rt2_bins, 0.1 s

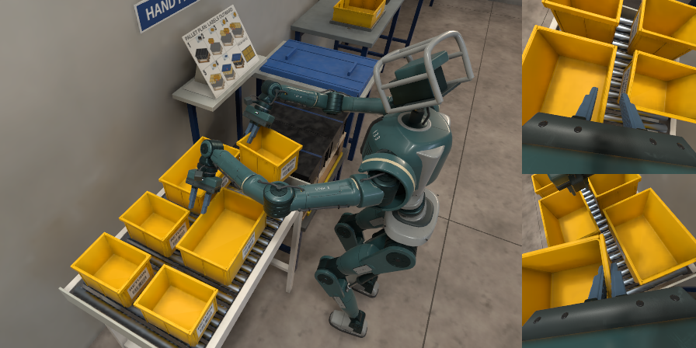R 569 118 1033, 13 64 -75, 98 -20 0, 9. L 578 449 971, -2 57 -82, 100 3 0, 40. Base. Camera 23 1040 1923, 33 -62 -71, -88 -47 1

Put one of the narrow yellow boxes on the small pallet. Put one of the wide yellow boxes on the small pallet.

0 128 128 128 128 128 128 254 128 128 118 128 128 128 162 128 128 128
